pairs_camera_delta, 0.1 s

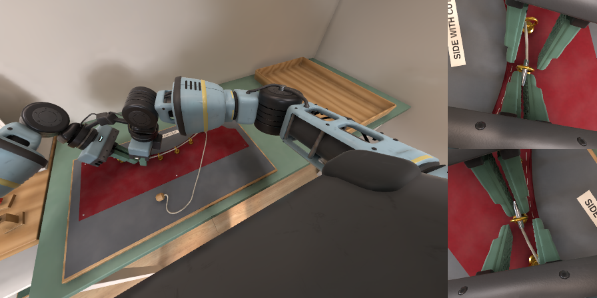R -258 28 488, -36 58 73, -7 -80 60, 28. L -295 31 487, 54 46 70, 9 80 -59, 5. Base. Camera 447, 0 -60 -80

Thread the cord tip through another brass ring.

R: position x=-2 y=-2 z=-3 rotation rx=+0.0 ry=+0.3 rz=+0.4 grip=+6 | L: position x=-8 y=+0 z=-2 rotation rx=+0.0 ry=+0.1 rz=+0.2 grip=-5 | base forward=+0 left=+0 turn_left=+0.0
